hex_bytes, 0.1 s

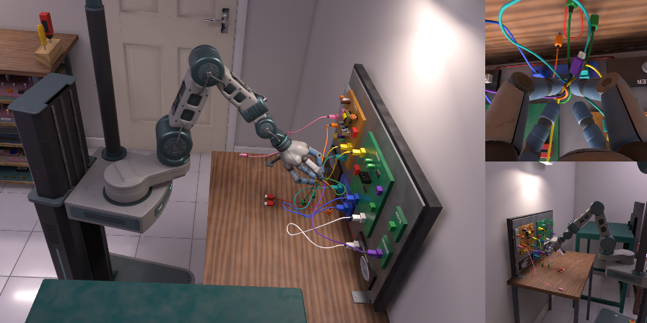R 337 904 1080, 75 65 -14, 58 -54 61, 29, tips 0 -22 158, 20 0 158, 0 26 158, -25 0 157. Base. Camera 1068, 6 62 78, 100 -9 0

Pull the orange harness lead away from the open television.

801803816800800800D2E800800800800800800800800800800800800800800800
